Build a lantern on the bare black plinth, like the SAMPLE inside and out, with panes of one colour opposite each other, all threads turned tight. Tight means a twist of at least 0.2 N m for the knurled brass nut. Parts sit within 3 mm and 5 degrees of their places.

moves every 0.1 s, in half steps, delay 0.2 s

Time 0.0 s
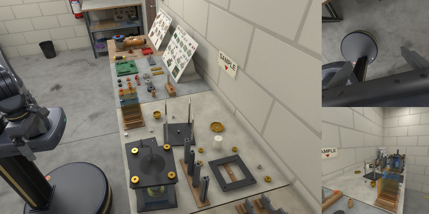C540 R394630363500600500513500401110e343554426

hold
B502498500
B508494502
B517488504
B525482505
B532476506
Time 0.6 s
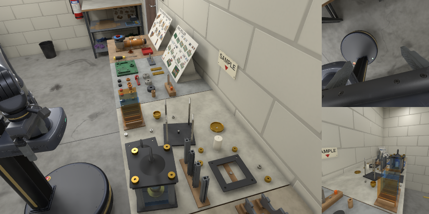C540 R397630362500600500513500401110e345554425

B538471508
B544467509
B548465510
B552463511
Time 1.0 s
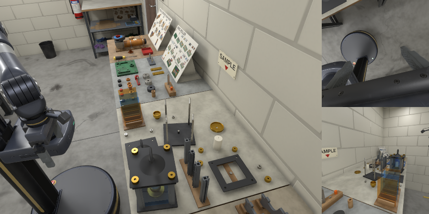C540 R415630355500600500515500401110e360554418

B554460511
B553460511
B553461511
B552463510
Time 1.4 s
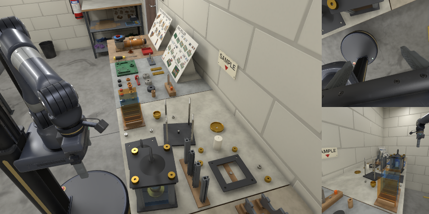C540 R443630345500600500518500402110e385554406

B549464510
B543468509
B537473508
R496498503 B531477506
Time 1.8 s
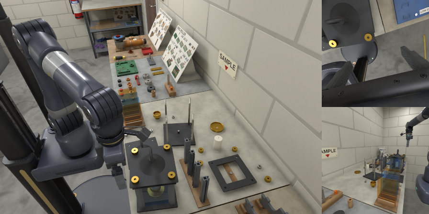C540 R470630336499600500522500402110e410554396

B523482505
B515488503
B507495501
hold
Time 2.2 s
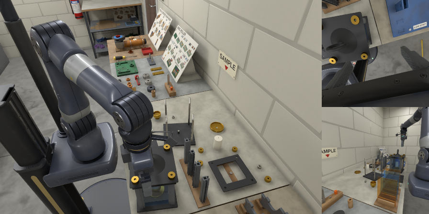C540 R485630331499600500523500403110e426554389

hold
hold
hold
E500501
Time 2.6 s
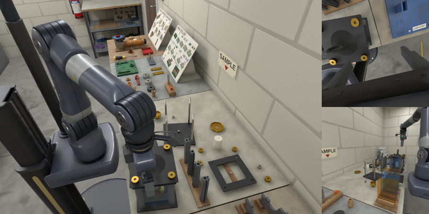C540 R486630331500600500523500403110e428554388

E507514
E519542
E532571
E540589
E539586
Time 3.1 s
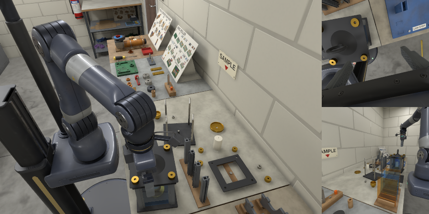C540 R486630331500600500523500403110e428554388

E527561
hold
hold
hold
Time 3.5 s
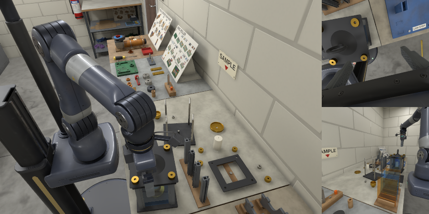C540 R486630331500600500523500403110e428554388

hold
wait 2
R504476502500500500478
R511456511
R538474535500498500500
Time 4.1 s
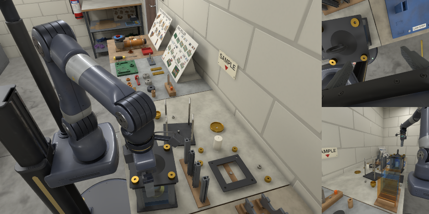C540 R486630331500600500523500403110e428554388

R566506559
R583534572500498500500
R585548574500498500500
R583552572
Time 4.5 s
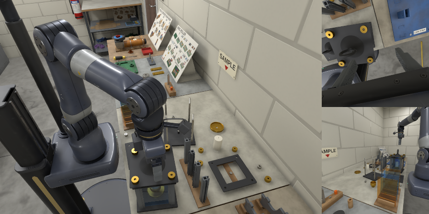C540 R494625338499600500524500403088e430554390

R583552572500498498500
R581552572500496498500
R583554574
R579552572502498498500
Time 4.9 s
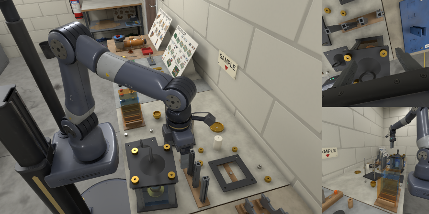C540 R512636353499600499525499403088e440556389

R579554576502496498500
R575554581
R569552583500498498500
R560552586500498498500
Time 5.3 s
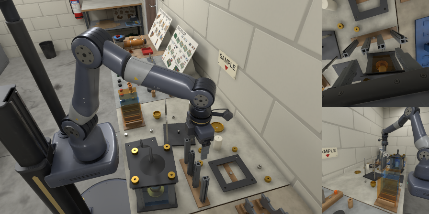C540 R530648369499600500528500404088e454562391

R556554592
R550550594500496500500
R545550597
R539550599502498498500
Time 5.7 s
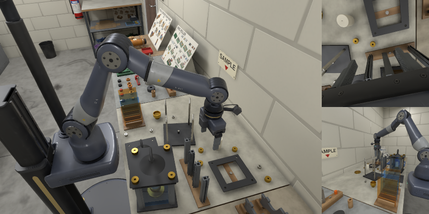C540 R544659389500600499529499404088e468569397

R537552603502498498500
R537550599
R537550601500496498500
R537552601
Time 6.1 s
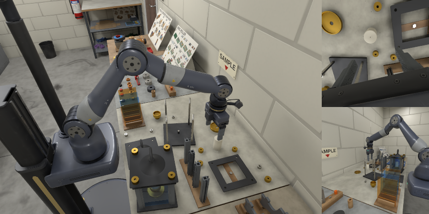C540 R554671410499600499531499405088e478578406

R535550599
R536552595502498500500
R532550584
R519546551502498498500
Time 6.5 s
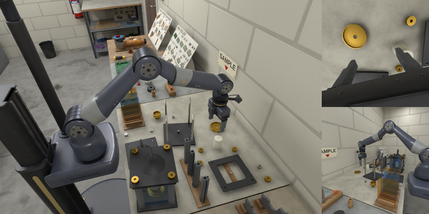C540 R563682433500600499533499406088e487590417

R506540522
R502522504
hold
R498498498
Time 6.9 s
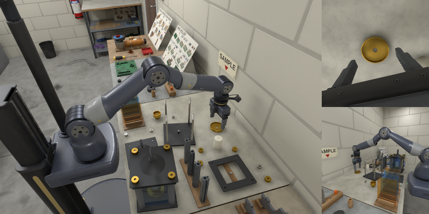C540 R568692445500600500534500406088e493602424

hold
hold
hold
R498496498
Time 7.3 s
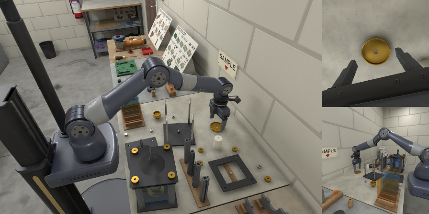C540 R568694446500600500534500406088e493602424

hold
hold
R498498498
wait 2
R502514498
R504530496
R502534496
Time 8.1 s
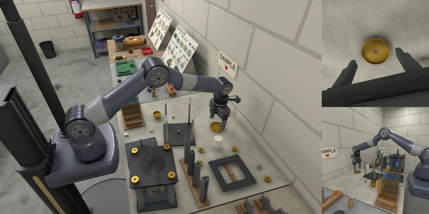C540 R568693445500600500534500406088e493602424

R500528498
R498516500
hold
hold
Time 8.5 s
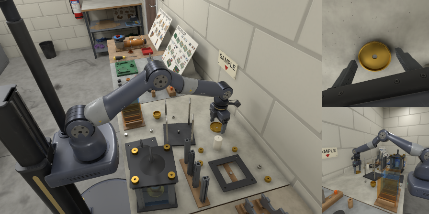C540 R569700445500600500534500406088e495606424

hold
R500498498498500500460
R500498498498500500460
R498498500500500500460
R498498500500500500460
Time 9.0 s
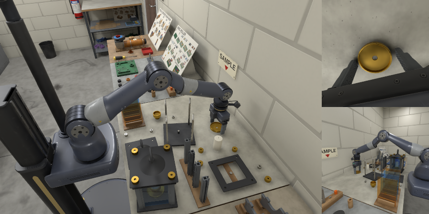C540 R569701445500600499534499406083e495607425

R498498498500500500490
R498498498500500500490
R498484498500500500490
R498460500
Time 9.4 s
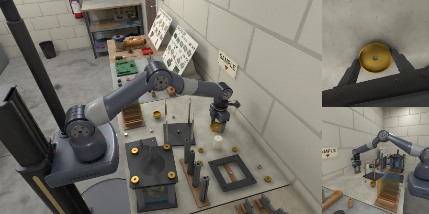C540 R569701445500600499534499406071e495607425

R500430500
R500400500
R498384498
R498378498
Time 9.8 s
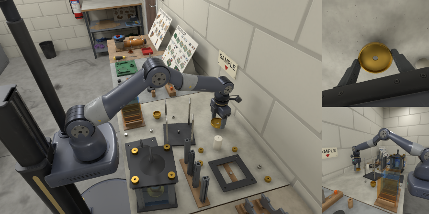C540 R569690445500600499534499406071e493603424

R492378497
R480384497500502500500
R455400491502510500500
R419434482502516500500
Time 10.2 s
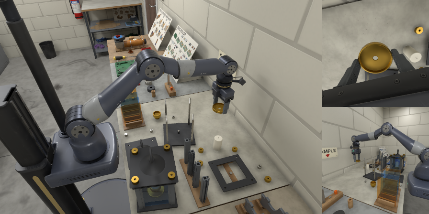C540 R567664445500600499534499406071e488593423

R391458477500520500500
R383470476500522502500
R381474476500524502500
R381476476500524500500
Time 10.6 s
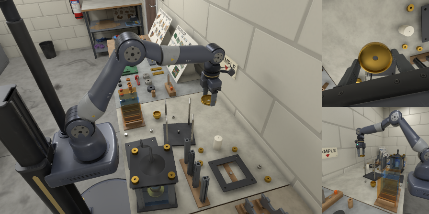C540 R549651441501600500522499403071e473575419

R387492478500522500500
R395520479500520502500
R427556485500514502500
R464592492
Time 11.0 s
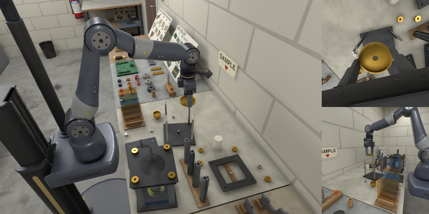C540 R524649437501600500505500400071e452560414

R492610497500502500500
R498614498
R498592498
R498566498
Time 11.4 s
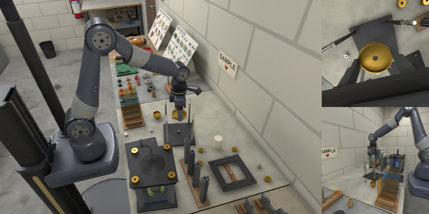C540 R517670435500600499500499400071e452561414

R500536498
hold
R498500498
hold
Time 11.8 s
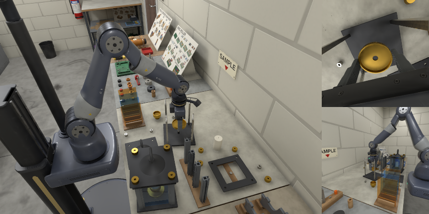C540 R517683435500600500500500400071e460565417

hold
R498514500
R496532500
R496540498500500502500
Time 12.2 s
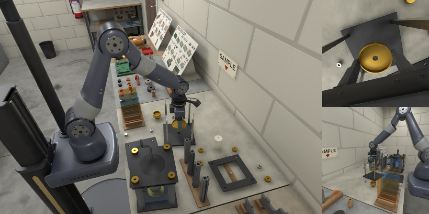C540 R517683435501600500500500400071e460565417

R496538498
R496530498
R496520498
R498508498
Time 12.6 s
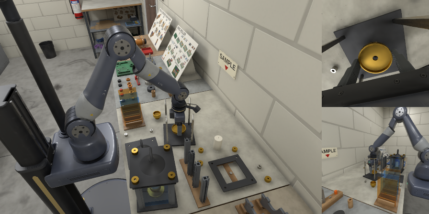C540 R517692435499600499500499400071e465569419

hold
hold
R498508500
R498516500
R498518498
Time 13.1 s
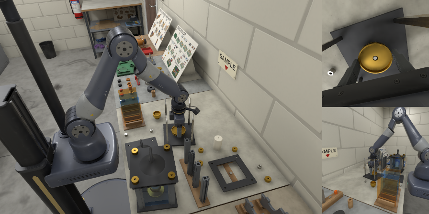C540 R517694435500600499500499400071e467570419

R500512498
R500506498
hold
hold
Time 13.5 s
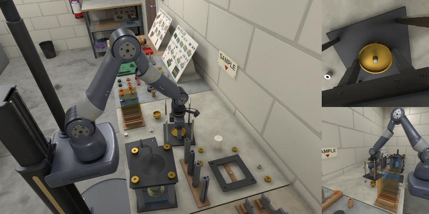C540 R517698435500600499500500400071e469572420

hold
hold
R498500500502500500511
hold
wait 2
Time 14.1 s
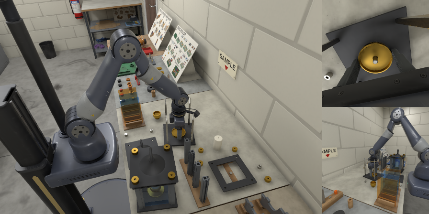C540 R517698435500600500500500400077e469572420

R498486498
R498464498
R498434498
R500408500
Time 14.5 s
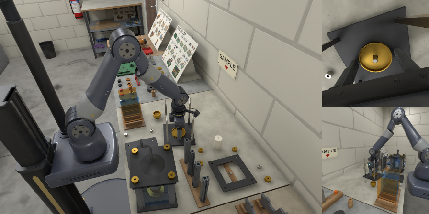C540 R516696435499600500500500400082e469572419

R499394512500492500500
R498396530498478500500
R496426560498456500500
R494476592500434500500
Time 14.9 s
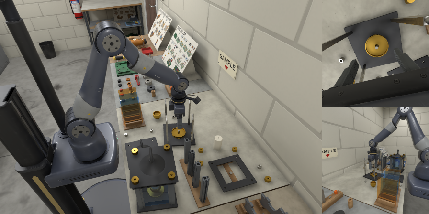C540 R516677437500600500505500400082e458564416

R483518603500420502500
R466534594500416502500
R441540576502414500500
R416542554502414500500
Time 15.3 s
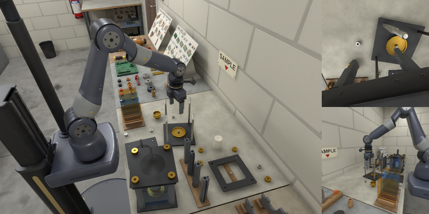C540 R514673456500600499553499415082e455564423

R403540538502418500500
R404538524502426500500
R421540515502442500500
R456538505500470500500
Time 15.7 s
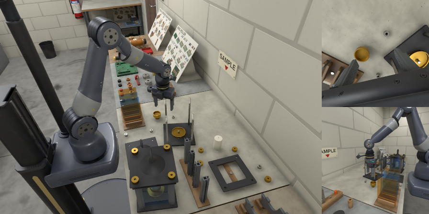C540 R496682468500600499593500463082e451564430

R484530501500490500500
hold
R500502498
hold
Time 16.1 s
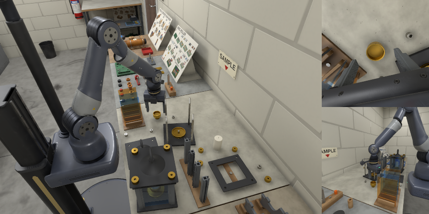C540 R488690469501600499599499484082e449565434

hold
hold
R502518502500500500479
R502536504
R502540504
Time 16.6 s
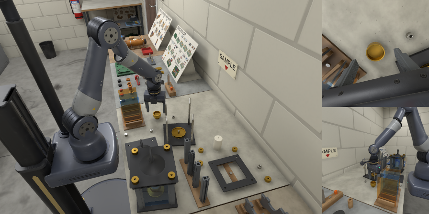C540 R488690469500600499599499483082e450565434

R500534500
R500520498
hold
hold
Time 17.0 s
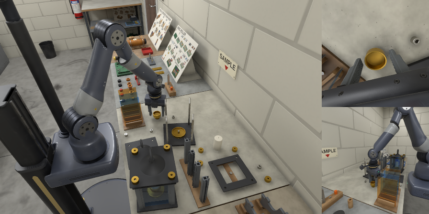C540 R488698470500600499599500483061e454569439

R500498498500500500460
R500498500500500500460
R500500500502500500460
R498500498502500500460
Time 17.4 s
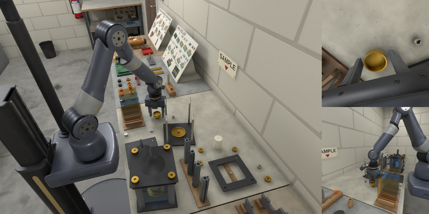C540 R488698470500600499599500483055e454570439

R498500498500500500490
R498500498500500500490
R500496498500500500490
R506474496
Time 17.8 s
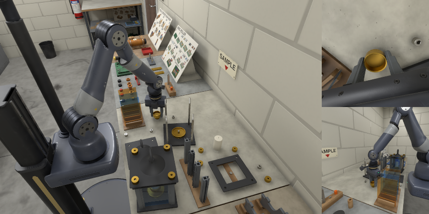C540 R488698470500600500599500484045e454570439

R519446493
R549430485500496500500
R580424477500492500500
R592420470500490500500
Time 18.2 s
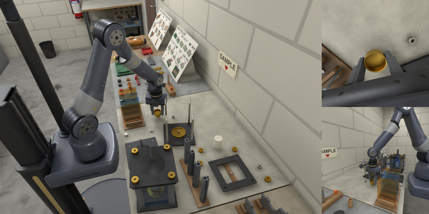C540 R490693470500600500599500484044e453567436

R587418460500490500500
R574414441498490500500
R553414425498490500500
R530414408500490498500
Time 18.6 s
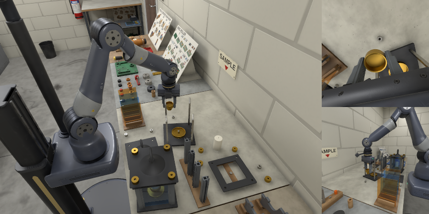C540 R509676463500600500600500490044e454565428

R511428401500490498500
R502476410498492500500
R501528426498494500500
R499578456
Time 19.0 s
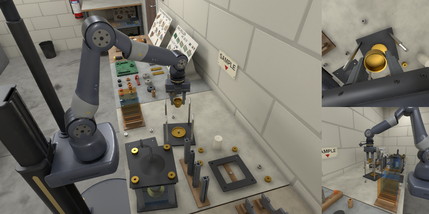C540 R516658445500600500600500498044e448559416

R497602484
R498590498
R498560500500500500500
R498526500
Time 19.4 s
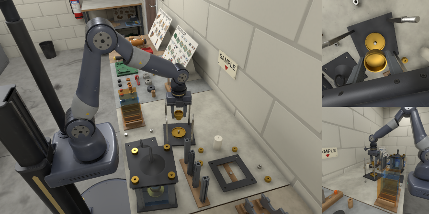C540 R516672435500600499600500501044e454562415

R498506500
hold
R498498498
hold
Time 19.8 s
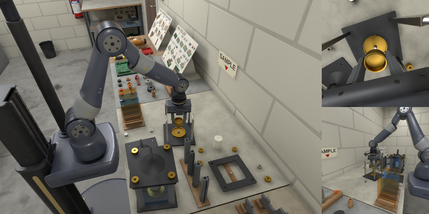C540 R516681435500600499600500501044e459564417

hold
R498514500
R498532500
R500540500
R500538500
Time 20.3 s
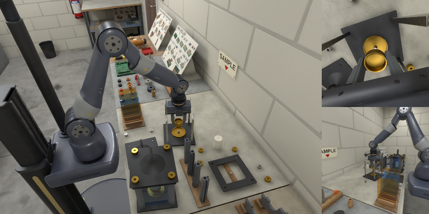C540 R516683435500600499600500501044e459565417

R498530500
R498522498
R498510498
hold
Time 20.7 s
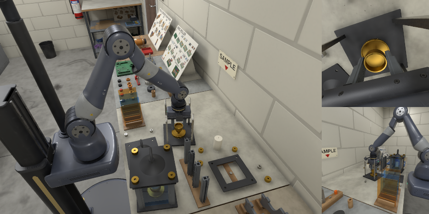C540 R516691435500600499600500501044e464568419

hold
R498502498
R498510498
R500512498
R500510500
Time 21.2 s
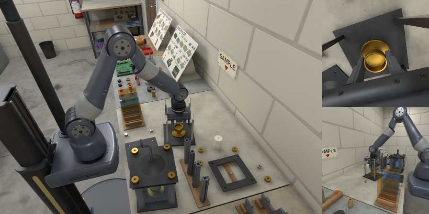C540 R516692435500600499600500501044e466569419

hold
hold
hold
R498502498500500500510
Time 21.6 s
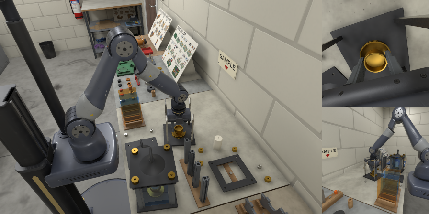C540 R517694435500600499600500501044e467570419

hold
hold
hold
R498486500
R498466500
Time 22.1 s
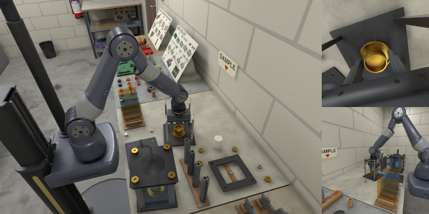C540 R517695435500600499600500501054e467570419

R500440500500502500500
R500418498500506500500
R510408499502510500500
R530402502502514500500
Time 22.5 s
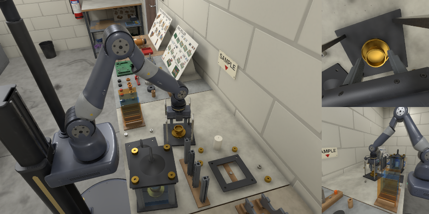C540 R517688435500600499600500500054e463567418

R562424506500516500500
R594468508500516500500
R610508499500516502500
R614522482500516500500
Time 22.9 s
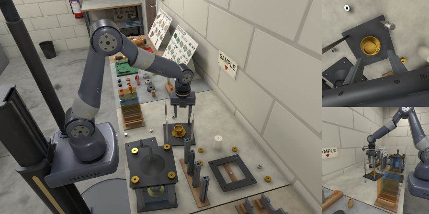C540 R523668436501600499600499491054e457563415

R605524453500516498500
R585522426500516498500
R568522408500516500500
R557524402500514498500
